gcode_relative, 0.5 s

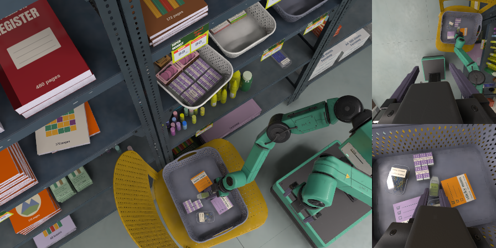R 574 -310 462, 46 -20 -87, -39 -92 0, 26. L 455 -43 1067, 0 0 -100, 0 -100 0, 80. Camera 802 -51 2200, -18 -32 -93, -83 55 -3

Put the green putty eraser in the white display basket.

T1 G91 G1 X3.4 Y-4.8 Z45.5 A0.8 B0.7 C0.6 S17.7
T2 G91 G1 X0.0 Y0.1 Z0.0
